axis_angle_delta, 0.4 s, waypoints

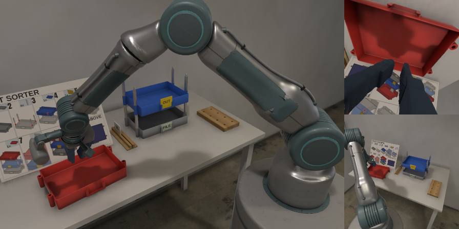R 394 592 896, 44 14 -89, -32 95 -1, 17. Camera -382 499 1465, 83 -27 -49, -31 -95 0

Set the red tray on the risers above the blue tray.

position: -4.7 9.4 -4.1; rotation: -0.01 0.37 0.93 2.2
